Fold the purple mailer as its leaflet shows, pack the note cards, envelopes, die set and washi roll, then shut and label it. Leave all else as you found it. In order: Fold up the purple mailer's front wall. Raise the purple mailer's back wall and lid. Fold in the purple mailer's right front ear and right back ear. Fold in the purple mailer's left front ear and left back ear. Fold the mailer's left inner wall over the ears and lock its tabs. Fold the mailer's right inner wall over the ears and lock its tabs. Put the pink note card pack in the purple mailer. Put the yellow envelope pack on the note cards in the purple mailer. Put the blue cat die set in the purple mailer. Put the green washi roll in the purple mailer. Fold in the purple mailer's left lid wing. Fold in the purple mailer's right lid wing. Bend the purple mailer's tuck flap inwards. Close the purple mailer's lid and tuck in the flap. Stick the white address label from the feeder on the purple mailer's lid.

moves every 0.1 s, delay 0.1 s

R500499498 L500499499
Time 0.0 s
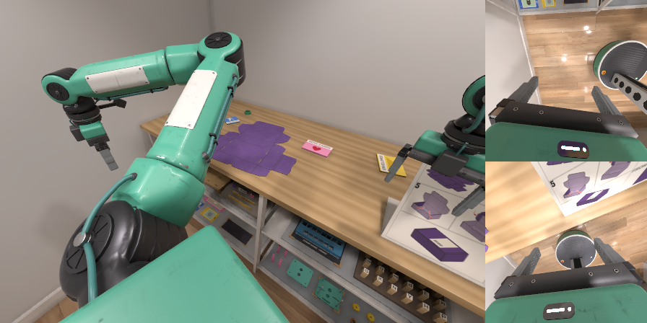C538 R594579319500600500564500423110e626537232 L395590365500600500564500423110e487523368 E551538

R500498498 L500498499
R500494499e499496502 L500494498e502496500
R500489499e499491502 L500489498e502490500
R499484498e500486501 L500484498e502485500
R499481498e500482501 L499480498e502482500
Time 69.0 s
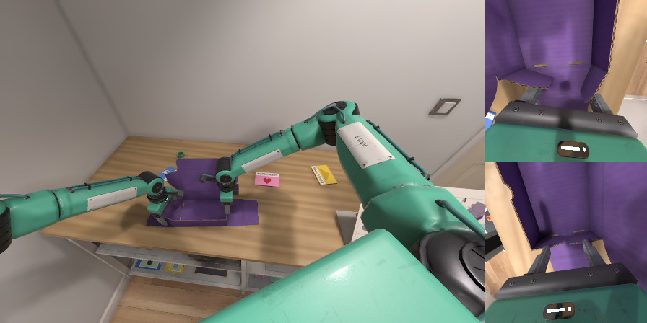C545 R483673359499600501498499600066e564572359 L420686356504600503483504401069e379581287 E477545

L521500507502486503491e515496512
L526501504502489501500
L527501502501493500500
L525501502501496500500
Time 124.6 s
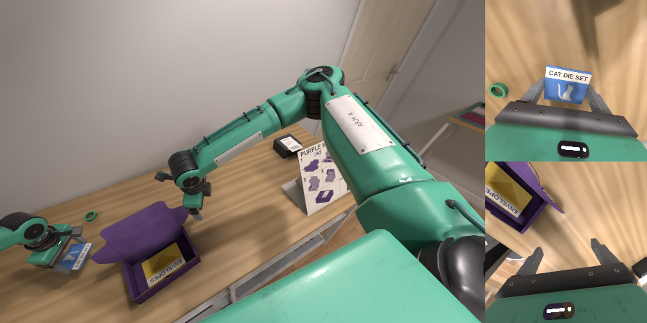C545 R464639337500598519499481598098e546551357 L357672300500600501506501400083e342564221 E477545

L533484458500498500500
L537486462501496500500
L541489468501495500500
L544491472501494500500
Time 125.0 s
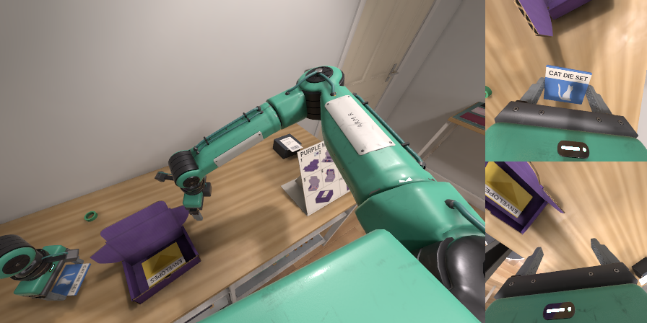C545 R464639338500598519499481598098e546551358 L372666283499600502510502401083e341563207 E477545

L547493477502493501500
L551494481502491501500
L554496486502490501500
L556497489503490500500
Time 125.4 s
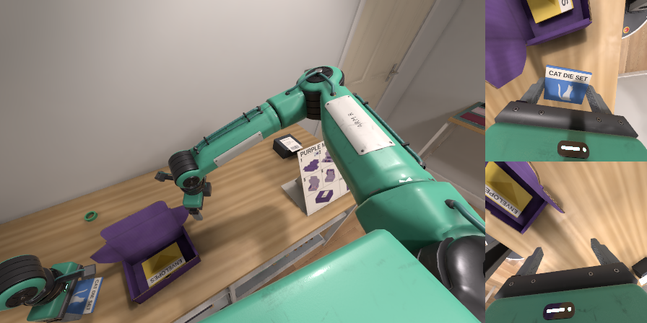C545 R464639338500598519499481598098e546551358 L392663274497600505521505402083e341566210 E477545

L557498491503489500500
L558499492503488501500
L558499493503488501500
L557499494503489501500
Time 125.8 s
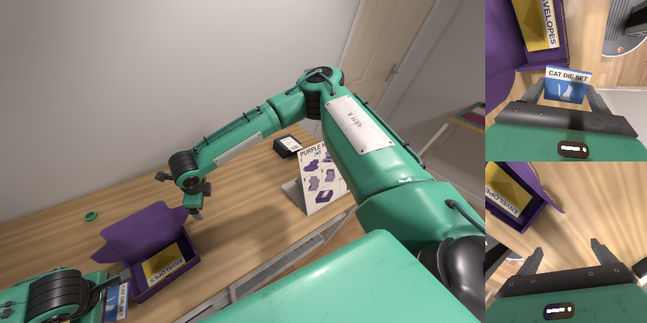C545 R464639338500598519499481598098e546551358 L418663271494599509538510408083e344576228 E477545

L552500497503490500500
L546500502503490500500e527529552
L539501508502491500500
L532501514502492501500
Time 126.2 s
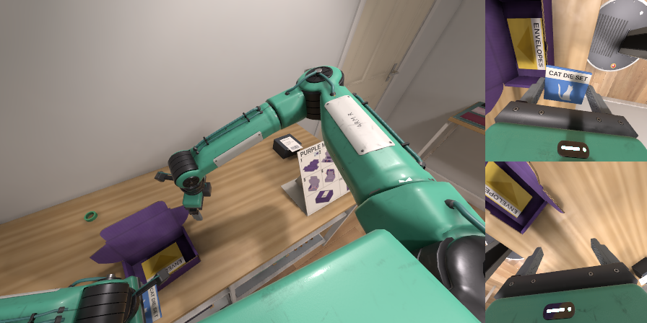C545 R464639338500598519499481598098e546551357 L436663271492599512549514414083e354589250 E477545

L521503521502493501500
L512503528502495500500
L499504537501497500500
L490505545501498500500
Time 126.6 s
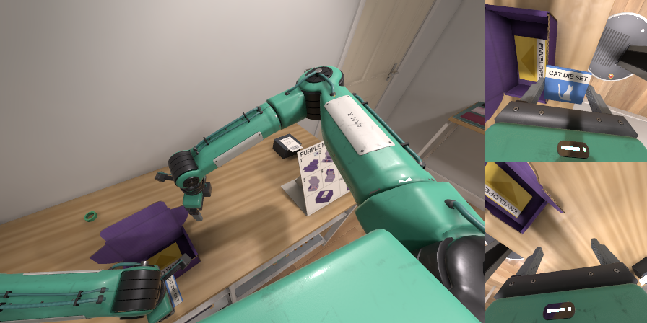C545 R464639337500598519499481598098e545551357 L443665281490599513557516419083e360592259 E477545

L483506551501498500500e499485507
L481507551
L485513541499500499500
L490521527497500498500
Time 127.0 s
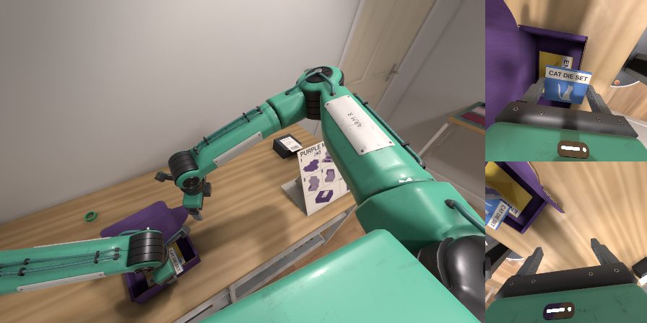C545 R464639337500598519499481598098e545551357 L436669304491599513559516421083e360588261 E477545

L495526513495500497500
L498527504495500496500
L500523499496500496500
L501517499496500497500
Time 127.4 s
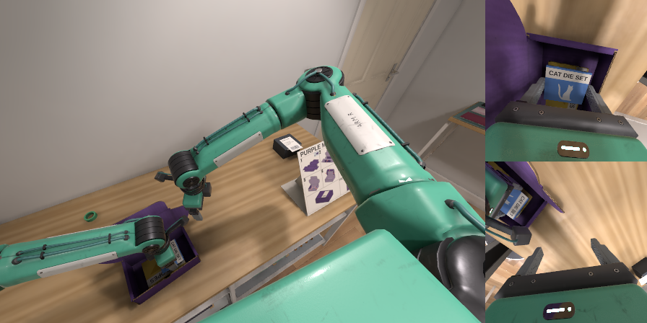C545 R464639337500598519499481598098e546551357 L434680307496600506559507420083e361592261 E477545

L501510499497500498500
L501506499499499499510
L501502499500500500508
L501500499500500500500
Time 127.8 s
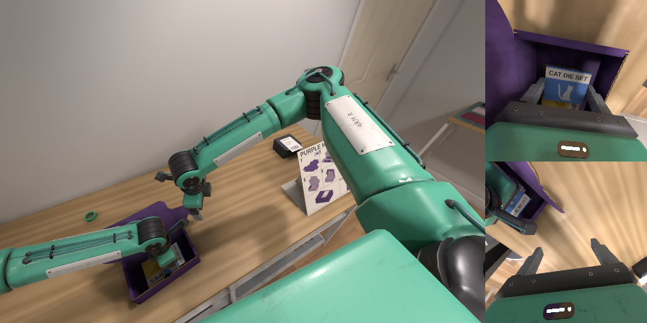C545 R464639337500598519499481598098e545551357 L434684307498600503560504420083e362594261 E477545

hold
L500499499
hold
hold
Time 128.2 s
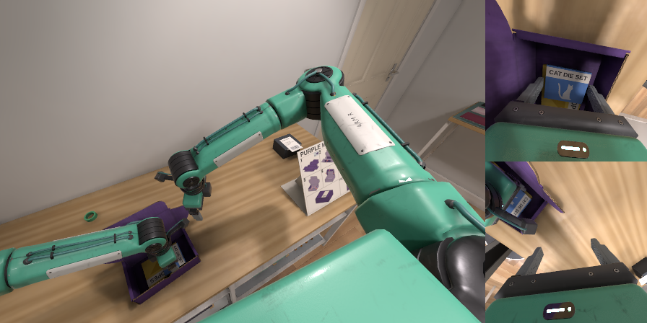C545 R464639337500598519499481598098e546551357 L434684307498600503560503420091e362594261 E477545

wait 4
L500500499
hold
hold
L501499499
L501498499
L501495499501500501500
L501490499502500502500
L501480498504500503500
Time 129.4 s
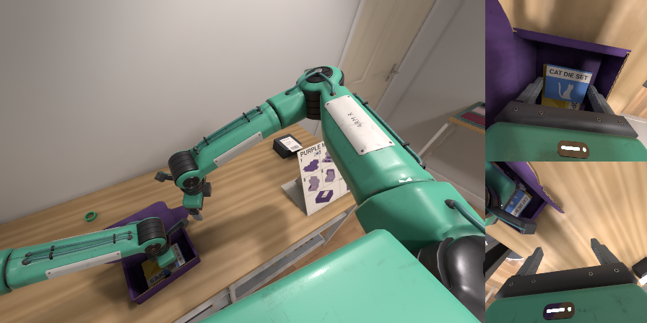C545 R464639337500598519499481598098e546551357 L434683307497600504560505420091e362593261 E477545

L501470497506500504500e496484503
L501459495507499505500
L499451493507498505500
L494446491505496503500
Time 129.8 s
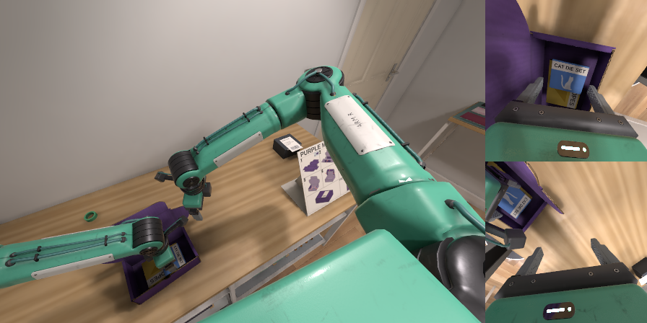C545 R464639337500598519499481598098e545551357 L434669306491599512560515421091e359586261 E477545

L489444490503494500500
L486443489501493499500e483468483
L486444489500493499487e484466483
L486444490500493499500
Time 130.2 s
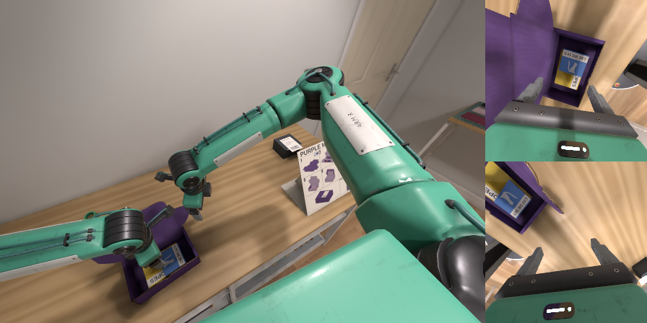C545 R464639337500598519499481598098e546551357 L429645302489598516566519427091e352573254 E477545

L485446491500493498500
L482450493500492498500
L478455495500491498500
L473461499500490498500
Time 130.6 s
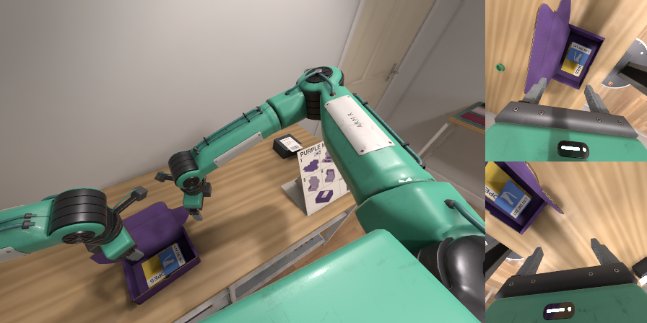C545 R464639338500598519499481598098e545551357 L421621299491598515576517437078e346562243 E477545

L470466503501489498500
L465473507501488497500
L461479510501487497500e493491470
L456486514501486497500
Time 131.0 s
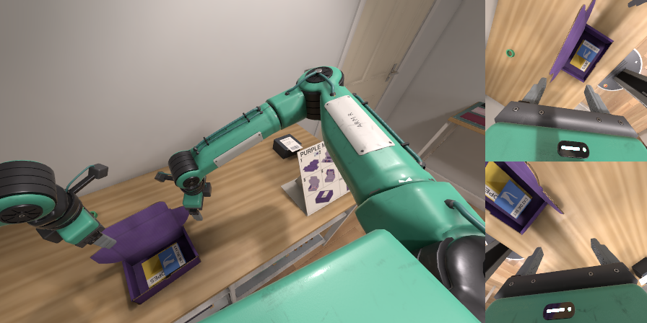C545 R464639338500598519499481598098e546551357 L406609302493599515586514451078e343557230 E477545

L453492517501486497500
L452499520501485497500
L452505522501485497500
L454512522502487497500
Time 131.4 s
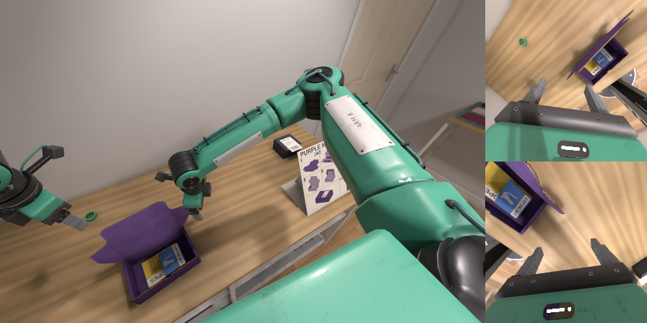C545 R464639338500598519499481598098e546551358 L388608309495599515594510468078e341558222 E477545

L457518522502488497500
L462523522501489498500e500506505
L465528523501490498500
L468533523501491499500
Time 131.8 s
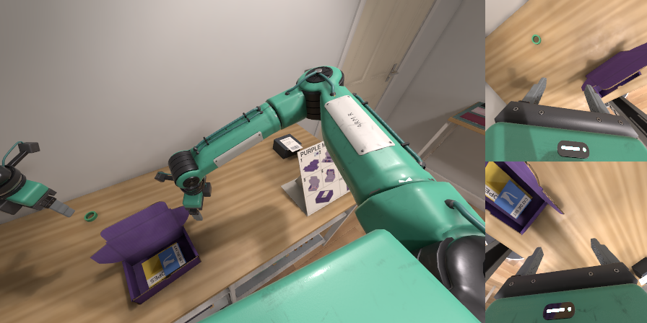C545 R464639338500598519499481598098e546551358 L369617318497599515599506485078e341561222 E477545

L471539523501492499500
L474543523501494499500
L476546523501495499500
L476547523501495499500e507518525
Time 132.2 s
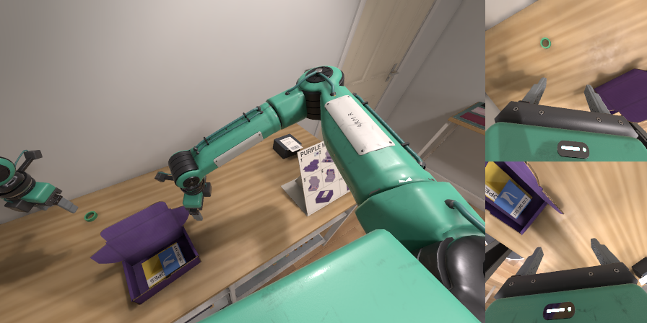C545 R464639338500598519499481598098e546551357 L356634327497599515600503496078e343568228 E477545

L477547523501494499500e508517526
L477548523501494499500
L478548523501495499500
L479546523501495500500
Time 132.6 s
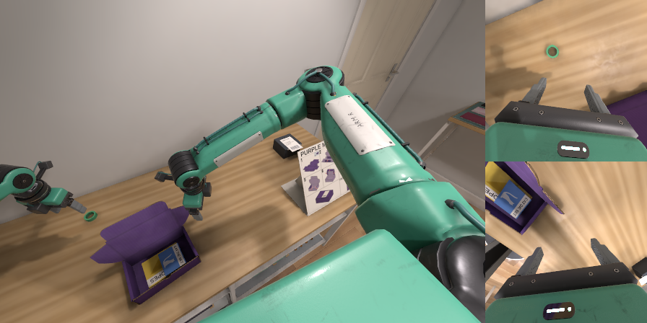C545 R464638337500598519499481598098e546551357 L345653337498599516600501505078e347576239 E477545

L480542521501495500500
L486531515501497500500
L492520510501498500500
L498509504
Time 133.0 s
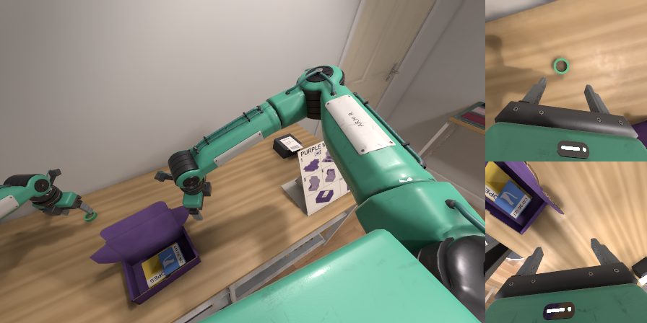C545 R464638337500598519499481598098e546551357 L336669344498599516599500510078e352584248 E477545

hold
hold
L502499500
hold
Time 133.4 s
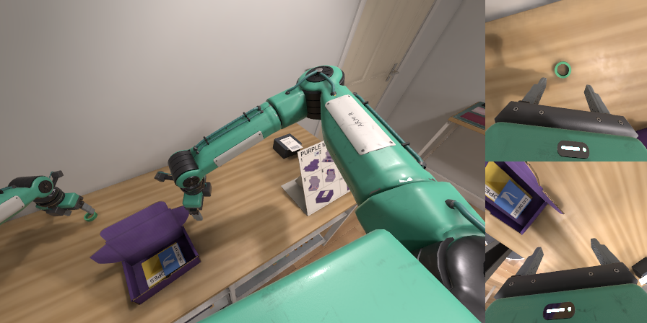C545 R464638337500598519499481598098e546551357 L336671345498599517599500511078e352585249 E477545

hold
L500503501
L499509502
L496517504e511509515
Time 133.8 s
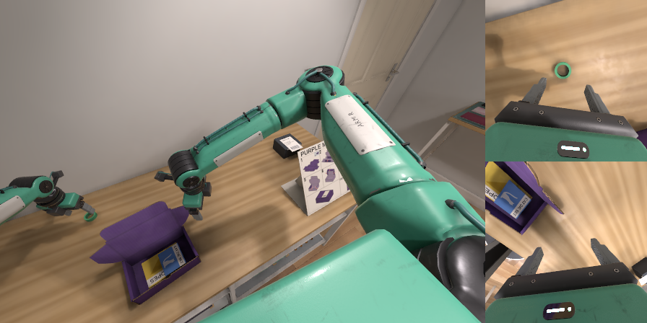C545 R464638337500598519499481598098e546551357 L335673346498599517599500511078e353586250 E477545

L494523505
L495523505
L499521504
L500517503
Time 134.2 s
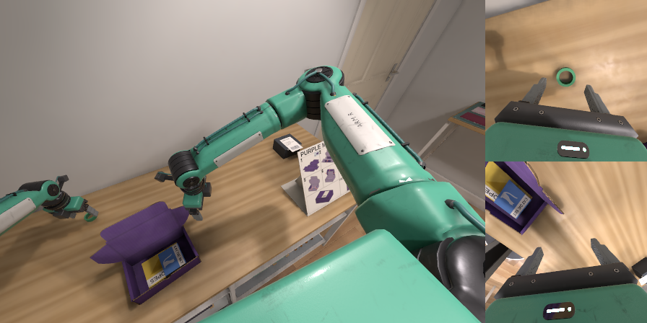C545 R464639337500598519499481598098e546551357 L333682347498599517599500511078e358592256 E477545

L501514502
L501510501
L502506501
hold
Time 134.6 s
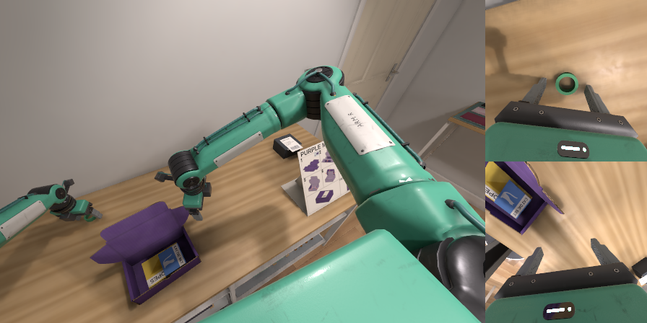C545 R464639337500598519499481598098e546551357 L333689349498599517599500511078e361595259 E477545

hold
hold
L501499499500500500461
hold
hold
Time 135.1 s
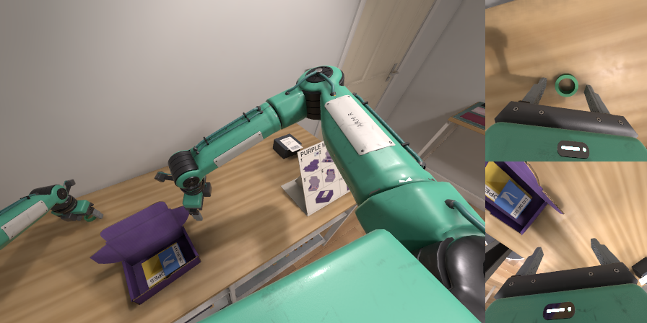C545 R464639337500598519499481598098e546551357 L333689349498599517599500511057e361595259 E477545

hold
hold
hold
L502499499501500500495
hold
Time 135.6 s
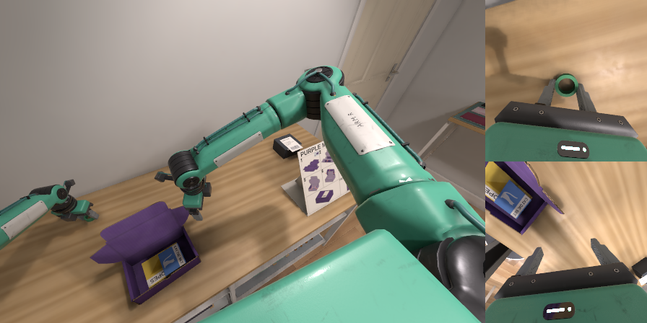C545 R464639337500598519499481598098e546551357 L333689349498598517599500511043e361595259 E477545

L502499499500500500500
hold
hold
L502496498
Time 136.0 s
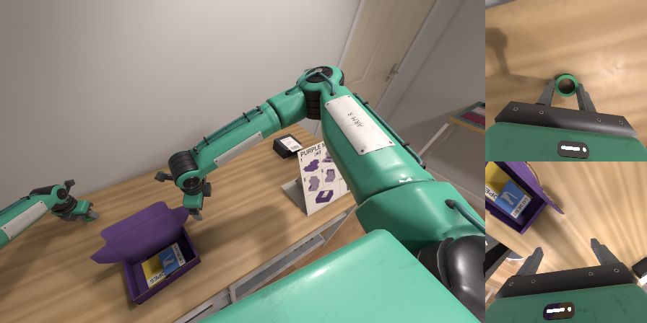C545 R464639337500598519499481598098e546551357 L333689349498599517599500511043e361595259 E477545

L502492498
L501483496
L503474494
L509467487500502500500e483479482
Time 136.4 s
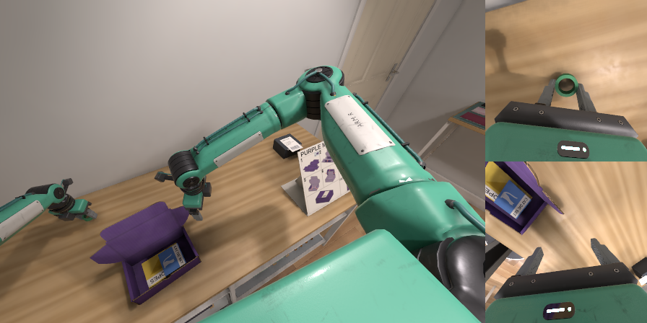C545 R464639337500598519499481598098e546551357 L333683347498598517599500511043e358592255 E477545

L518465480500504500500
L527466473501506501500
L534468468501508501500
L538469465500509501500
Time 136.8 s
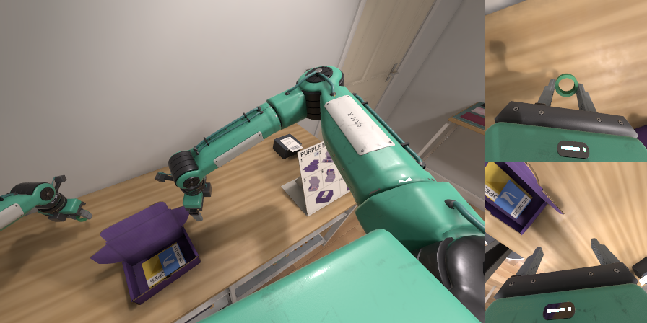C545 R464639337500598519499481598098e546551357 L343670338498598519600502503043e348582240 E477545

L539469464500509501500e487483469
L539469465500509501500e489482469
L539470464500509501500e491483470
L539470465500509501500
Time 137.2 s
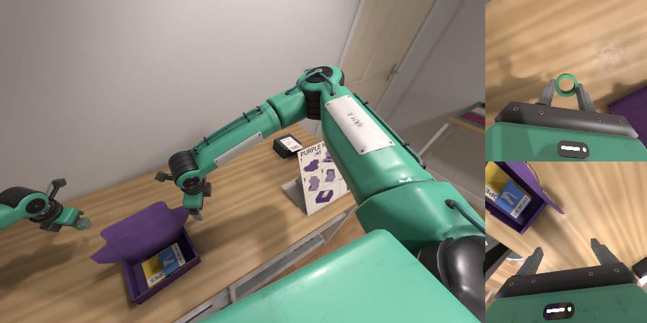C545 R464639337500598519499481598098e546551357 L359657323498598520599504490043e343574225 E477545

L538470465500510501500
L538469465500510501500
L538470465500509501500
L538472466500509501500
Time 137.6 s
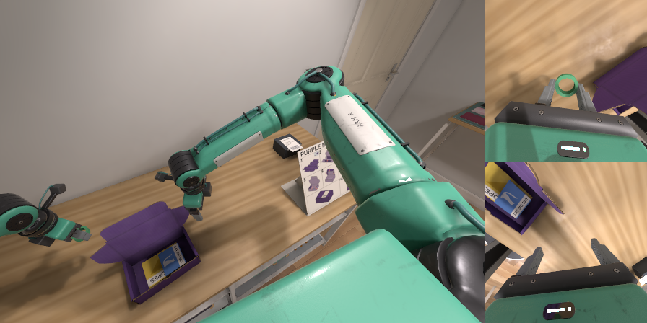C545 R464639338500598519499481598098e546551357 L374645309499598520597506477043e341570213 E477545

L538475468500510501500
L538481472501511502500
L537488476501511502500e500497497
L536497480500512502500e500499505
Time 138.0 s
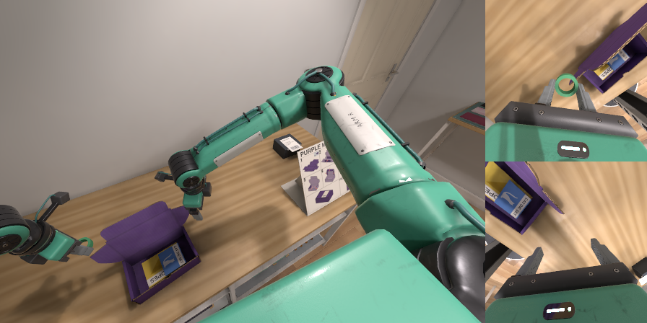C545 R464639338500598519499481598098e546551358 L390637297500598522592509463043e341568208 E477545

L536505484500513502500e500502511
L535515490501515502500
L534523496501516502500
L534534501501516502500
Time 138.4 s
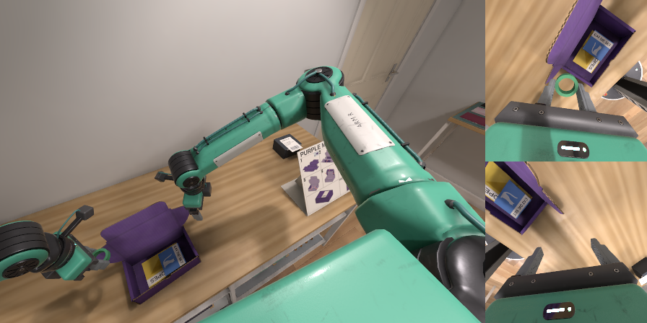C545 R464639338500598519499481598098e546551358 L404643293501597522582512444043e341571214 E477545

L533541505502517502500
L533545508502518503500
L531546508501517503500e511526537
L524545506499513501500e511522531
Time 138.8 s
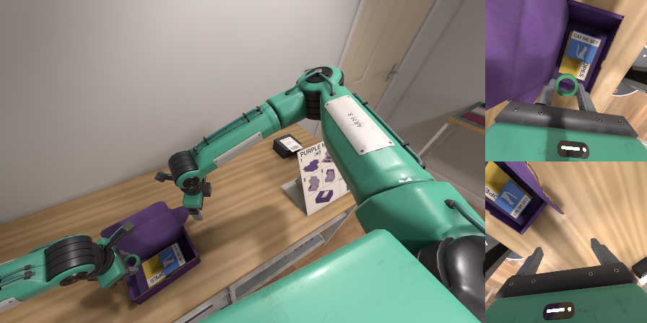C545 R464639338500598519499481598098e546551357 L417662296503597523565516426043e345582229 E477545

L516541504497509498500
L508535502496505496500
L503530501495502496500
L501523499495500497500
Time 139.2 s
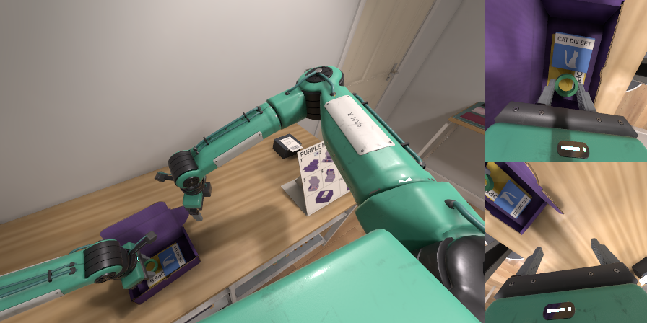C545 R464639337500598519499481598098e546551357 L421678297509598517558509419043e348589235 E477545

L500516500496499498500
L501509500498500498500
L501505499499500499510
L501502499499500500507
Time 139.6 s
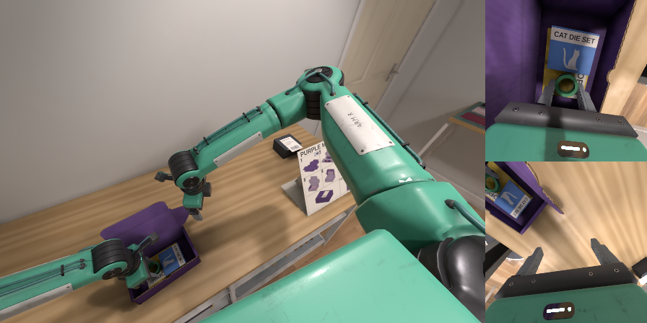C545 R464639337500598519499481598098e546551357 L421683297512598513559504419046e349591236 E477545

hold
L501499500500500500500
hold
hold
R500504495498497502460 L500495499501500501500
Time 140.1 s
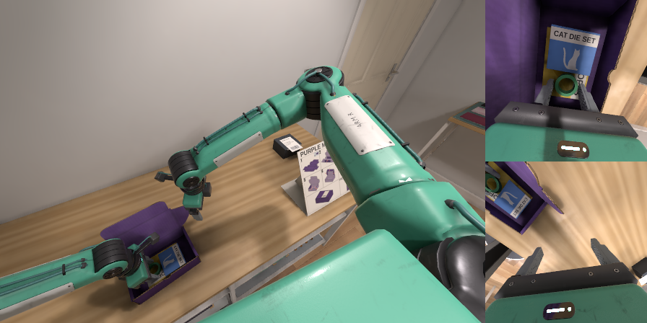C545 R464639338500598519499481598098e546551357 L421683297512598513559503419050e349591236 E477545

R497510491496492505460 L500489499503500501500
R494520484493486508462 L501478498505500503500
R492528477491480512500 L502468496507500504500
R491534472489476514500 L500461491508500503500e491483484
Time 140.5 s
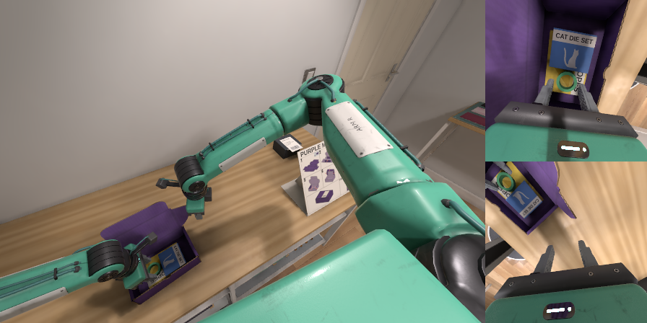C545 R461649330483598506478491597050e550559358 L421673296508597521559512420050e348588233 E477545

R490535471488475515500 L495457484508500499500e487477469
R489535470487475515500 L486459474507501492500e484470443
R490534471488476515500 L478464468505502485500
R493533478491482511500 L471470473504502482500
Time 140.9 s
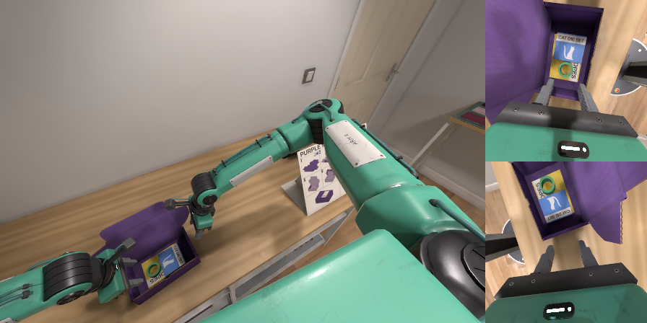C545 R456662319468593482449499586050e555575357 L415659287518594529559513420050e342576211 E477545

R497532486495489506500 L466476484504502482482
R499525494498495503500 L461484500504503483500
R501517499e496510498 L457489513504503483500
R501512500e496505499 L456493521504502484500
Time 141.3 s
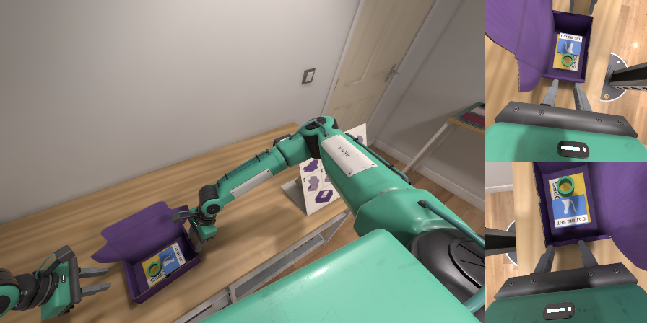C545 R455673316465590474441500580050e555583356 L398651286542584533558503419032e343567189 E477545

R501509500 L457496523504502486500
R501511501 L468497519503501489500
R501512501 L480498513502501493500
L491499506501501496500
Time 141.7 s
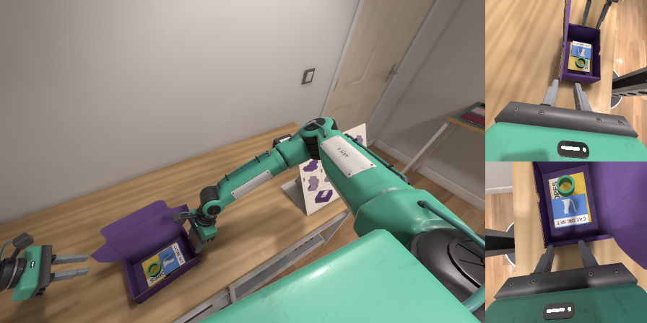C545 R455673317463589473441500580050e555584357 L384650294556575536557497418032e342568191 E477545

hold
L501499500500500500500
hold
L501500501
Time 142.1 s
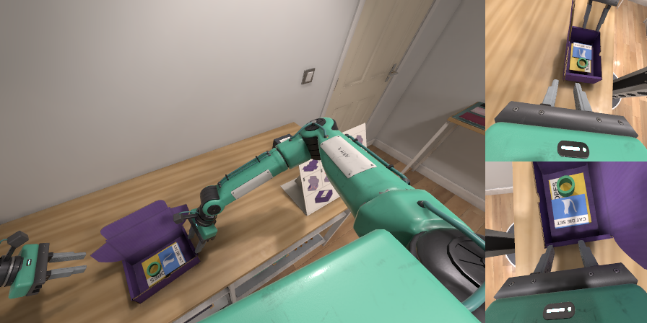C545 R455673317463589473441500580050e555584357 L383650294557574536557497418032e342569192 E477545

L503503502
L506506504499500500500
L510512508
L514518512498501499500
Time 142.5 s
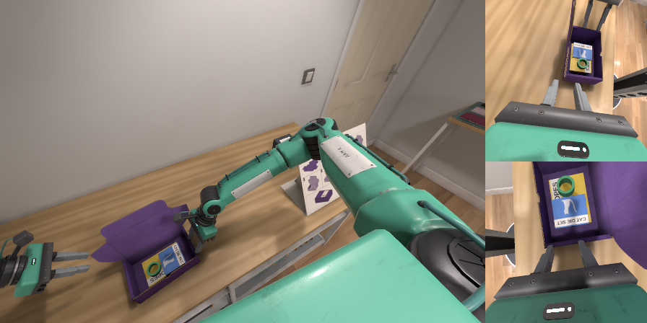C545 R455673317463589473441500580050e555584357 L386654297557574535556496418032e341570195 E477545

L517522514
L517521514498499499476
L513513506498487500500e499499507
L508504499498475502500
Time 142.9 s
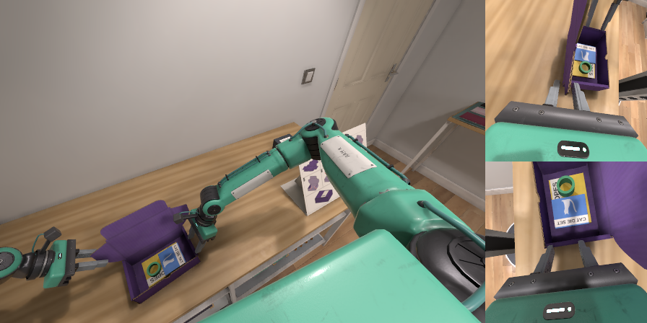C545 R455673316463589473441500580050e555584356 L392661300553575539566493425006e341574203 E477545

L505498495499473502500
L505498496499477501500
L504499498499480500500
L505499499499480501500e501505490
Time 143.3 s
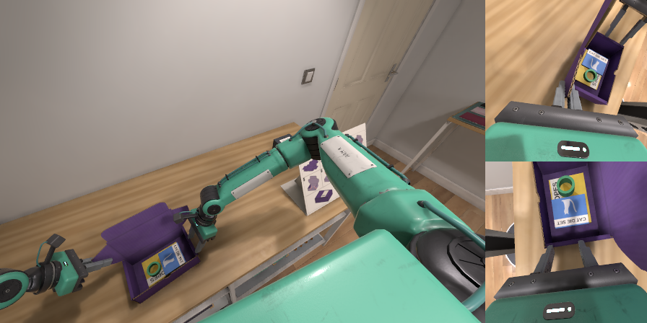C545 R455673317463589473441500580050e555584357 L393661299536576553586493450007e341570198 E477545

L506499498499480501500e503513489
L506499499499479501500e503516490
L505499499499477501500
L506499500499473502500
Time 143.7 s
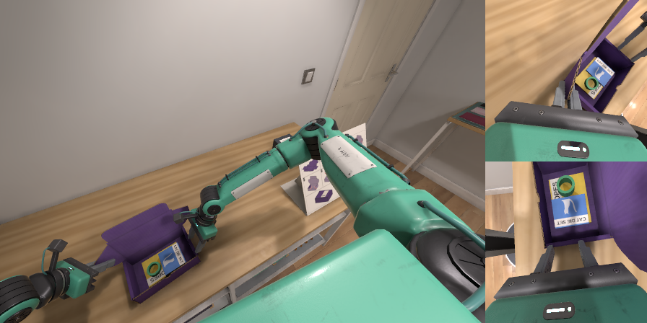C545 R455673317463589473441500580050e555584357 L395661298520578560597494475006e342576194 E477545

L508499501499470502526
L512499502499470502500
L517500503499472502500
L521502505499475501500
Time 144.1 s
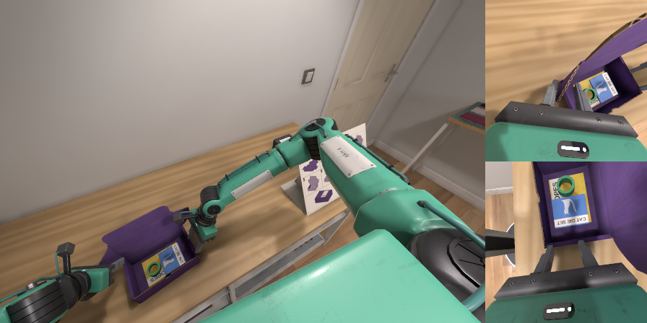C545 R455673317463589473441500580050e555584357 L401661299490579561598497520033e344588201 E477545

L522504507499480501500e511537539
L520505513498486501500
L516506519498492500500
L509507524
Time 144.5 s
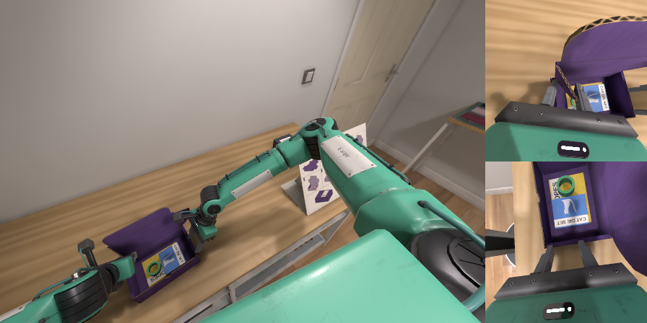C545 R455673317463589473441500581050e555584357 L408662304479579557593498537033e348600216 E477545

R501512500501500498500 L501506523
L496505519
L495504515
L495503510
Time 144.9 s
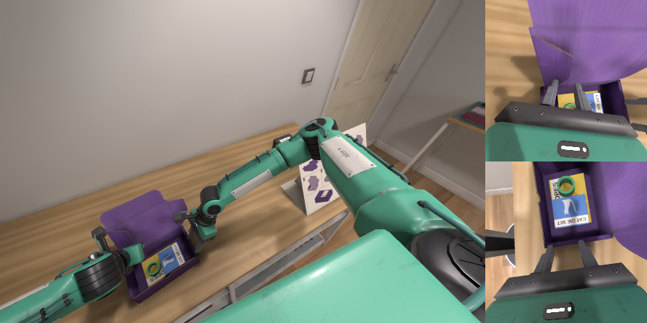C545 R454673317463589473441500581050e555584356 L407664311479580556593498537032e350603221 E477545

hold
L500500498
L503498491
L506496483e498496493
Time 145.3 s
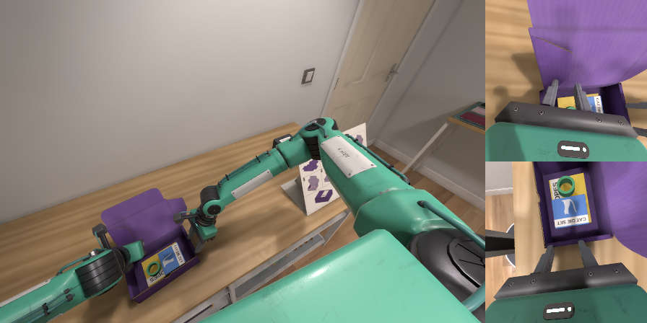C545 R454673317463589473441500581050e555584356 L407664311479580557593498537032e350603220 E477545

L506494476e496494488
L501493471501501500500e495491479
L495491469501504500500e491483469
L488487471501510500500
